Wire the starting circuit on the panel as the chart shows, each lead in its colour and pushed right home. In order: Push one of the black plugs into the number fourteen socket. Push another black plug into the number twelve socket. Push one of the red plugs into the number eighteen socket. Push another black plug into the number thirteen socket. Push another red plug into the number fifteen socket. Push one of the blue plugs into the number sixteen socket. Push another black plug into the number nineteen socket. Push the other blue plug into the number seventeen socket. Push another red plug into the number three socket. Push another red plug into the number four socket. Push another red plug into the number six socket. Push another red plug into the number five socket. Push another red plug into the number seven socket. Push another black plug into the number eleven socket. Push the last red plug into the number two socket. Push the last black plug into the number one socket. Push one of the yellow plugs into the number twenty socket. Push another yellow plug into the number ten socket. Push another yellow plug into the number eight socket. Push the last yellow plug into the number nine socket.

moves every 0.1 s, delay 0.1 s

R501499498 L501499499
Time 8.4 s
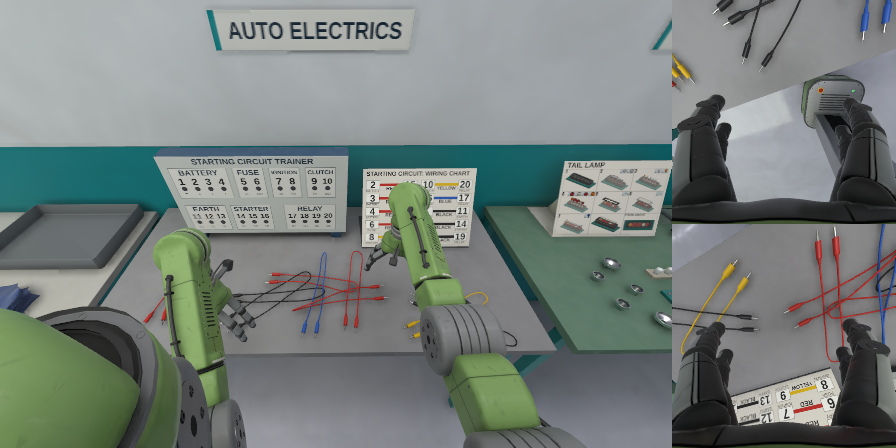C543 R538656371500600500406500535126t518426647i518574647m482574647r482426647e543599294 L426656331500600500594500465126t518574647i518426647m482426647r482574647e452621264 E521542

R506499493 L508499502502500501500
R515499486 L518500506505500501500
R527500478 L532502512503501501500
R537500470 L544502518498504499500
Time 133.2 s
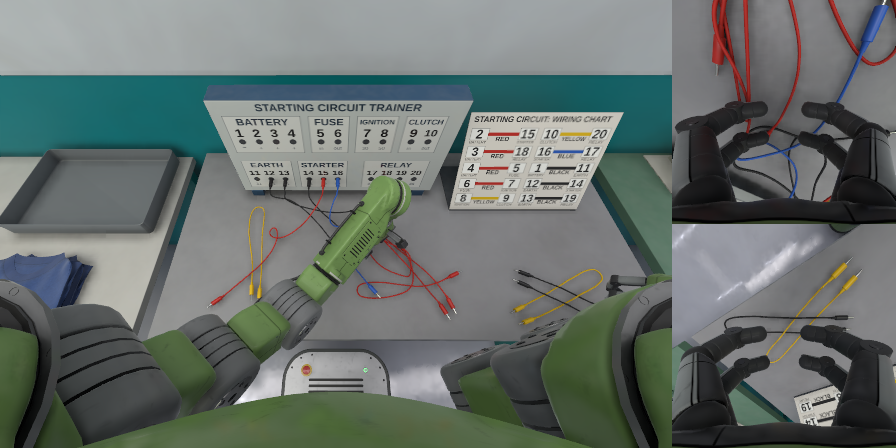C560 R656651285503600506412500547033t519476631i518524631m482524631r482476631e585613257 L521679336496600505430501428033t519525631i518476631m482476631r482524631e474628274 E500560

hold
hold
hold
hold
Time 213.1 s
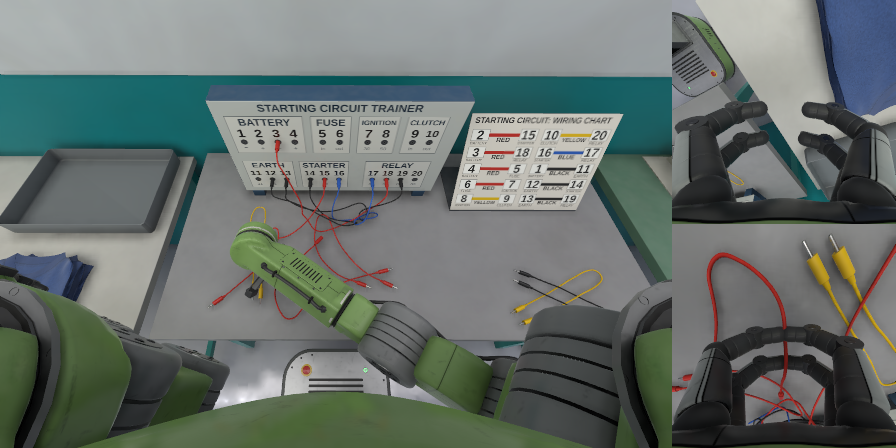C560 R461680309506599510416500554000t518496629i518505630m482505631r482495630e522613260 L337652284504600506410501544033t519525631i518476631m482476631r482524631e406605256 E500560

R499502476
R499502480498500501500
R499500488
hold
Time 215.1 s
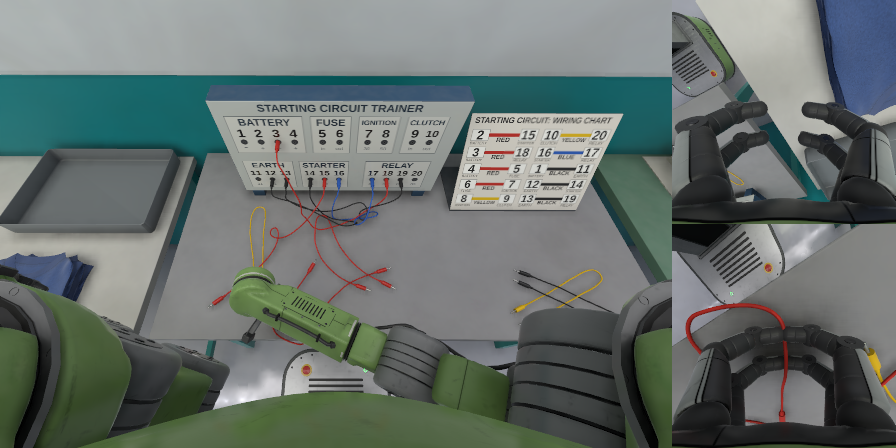C560 R459691287502600503412500547000t518493628i518505629m482505629r482495629e527617253 L337652284504600506410500544033t519525631i518476631m482476631r482524631e406605256 E500560

Rt500483504i500518502r500484503
Rt500494501i500508501
Rt500493502i500496499m500496499r500504499
Rt500503499i500483493m500484493r500516493
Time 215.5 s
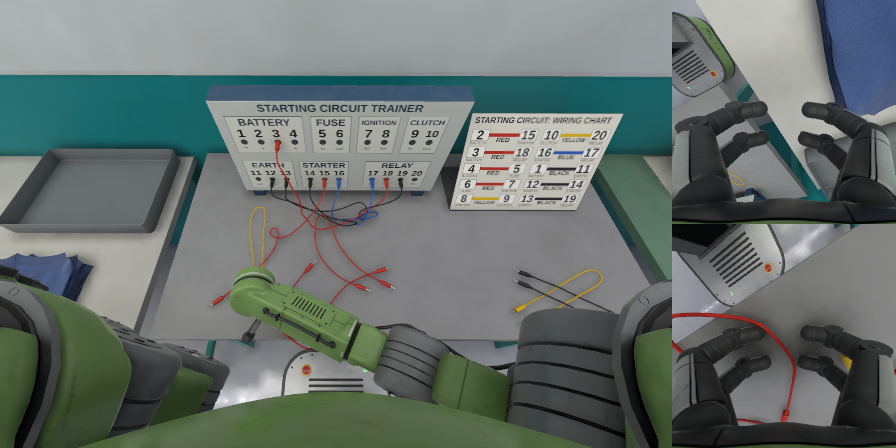C560 R459691287502600503412500547036t518473632i518525631m482523630r482477631e527617253 L337652284504600506410500544033t519525631i518476631m482476631r482524631e406605256 E500560

Rt500512496i500474486m500475486r500526486
Rt500517491i500474484m500475484r500525484
Rt500514491i500482493m500483493r500517493
Rt500504497i500496504m500489500r500511499
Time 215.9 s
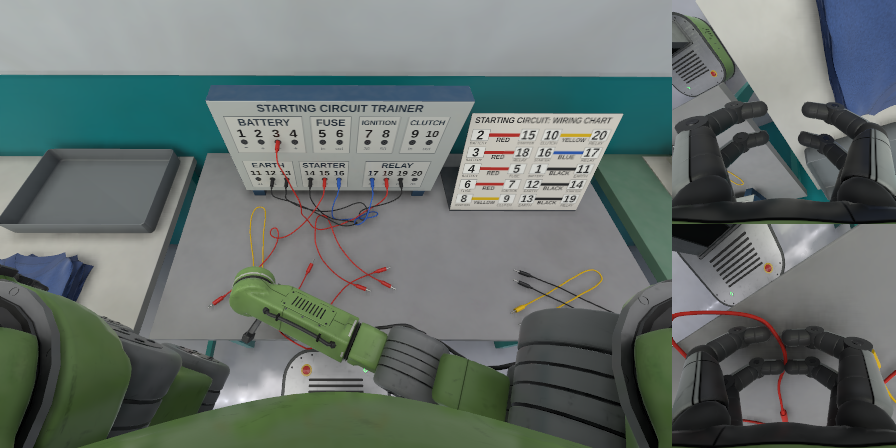C560 R459691287502600503412500547003t518483629i518502619m482507623r482493623e527617253 L337652284504600506410500544033t519525631i518476631m482476631r482524631e406605256 E500560

Rt500498502i500504510m500492502r500508502
R501498499i500504509m500492500r500508500
R501490499t500497503i500521510m500514503r500486503
R501479499t500492503i500525506m500522502r500478501
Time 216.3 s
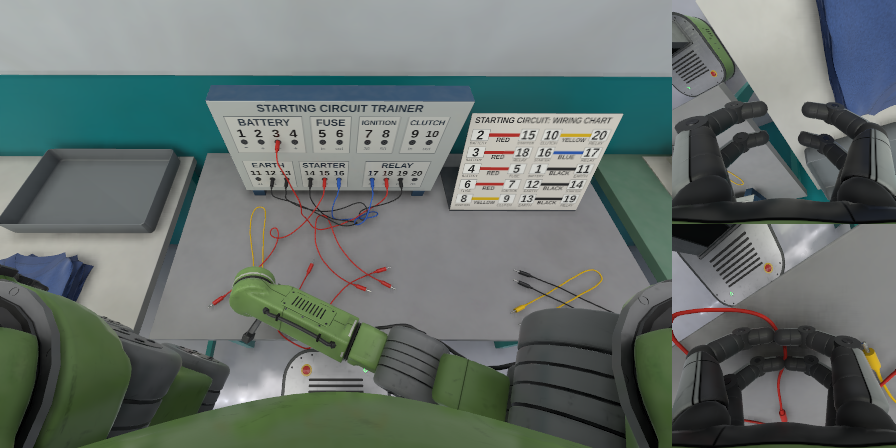C560 R459690287502600503412500547000t518484628i518500625m482507629r482493630e527617253 L337652284504600506410500544033t519525631i518476631m482476631r482524631e406605256 E500560

R502468501501501500500t500492502m500525500r500475500
R505465505501502499500m500511500r500489500
R511474516501503499500m500501500r500499500
R518488527501503499500m500496500r500504500e502499506
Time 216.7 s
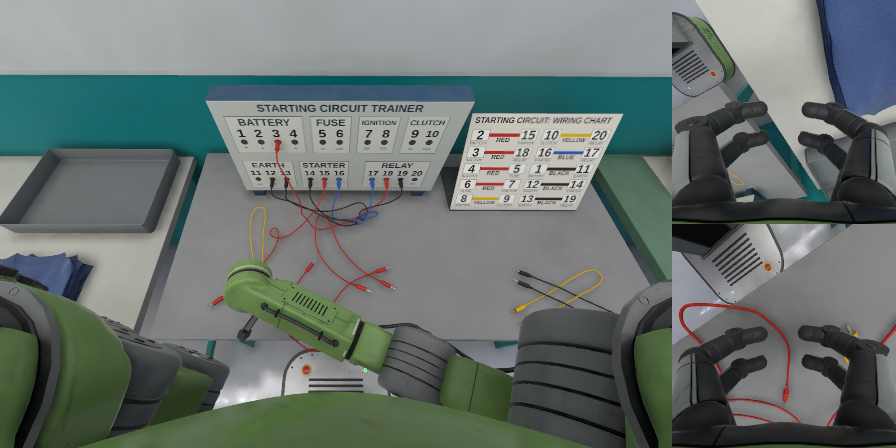C560 R459679288502600504412499548031t518476631i518523631m482529631r482471631e528613252 L337652284504600506410501544033t519525631i518476631m482476631r482524631e406605256 E500560

R522498534501503499500e503505508 Le499500500
R523503535501503499500r500502500
R522504533501503499500
R519504529501503499500
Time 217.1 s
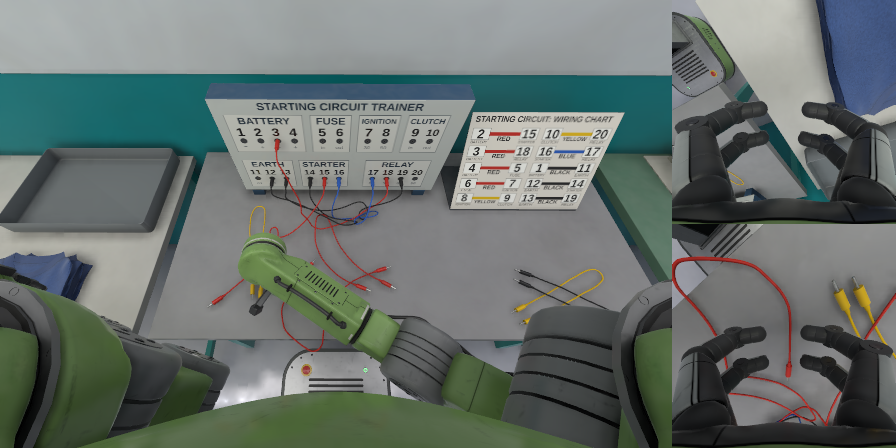C560 R467676300503600505414500552033t518475631i518525631m482525631r482475631e530613255 L337651284504600506410500544033t519525631i518476631m482476631r482524631e406604256 E500560

R515502521
R510501513
R505500506
R502500501501500500500
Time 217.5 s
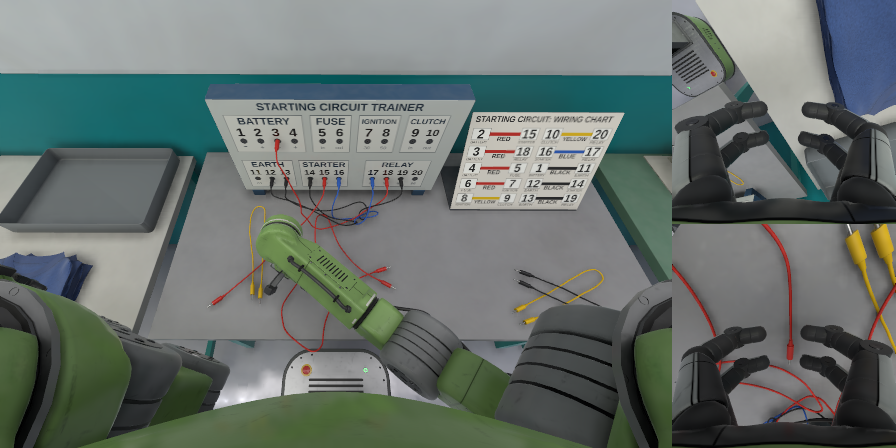C560 R473677310504600505416500554033t518475631i518525631m482525631r482475631e530614257 L337651284504600506410500544033t519525631i518476631m482476631r482524631e406604256 E500560

hold
R501500499
hold
hold
hold
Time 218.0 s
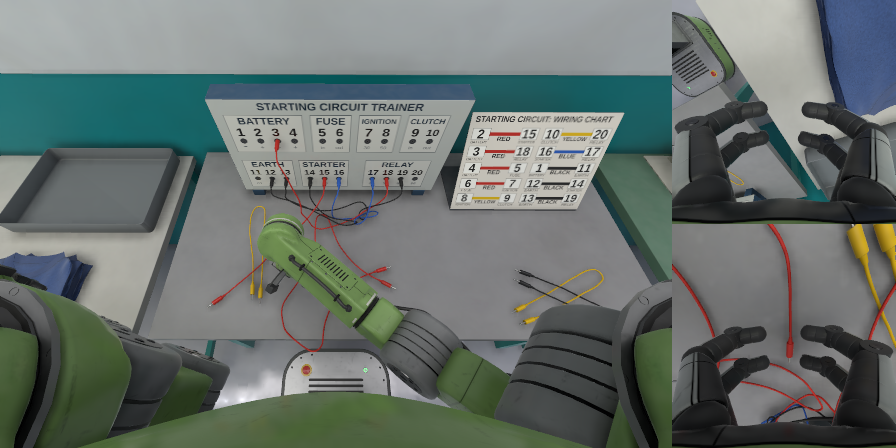C560 R473678311504600506416500554033t518475631i518525631m482525631r482475631e530614258 L337651284504600506410500544033t519525631i518476631m482476631r482524631e406604256 E500560

R501500500
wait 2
R501499499
hold
R501504502500501500500t500504500i500495500m500495500r500505500
R502513506500502500500
R502520510500503500500t500504500i500495500m500495500r500505500
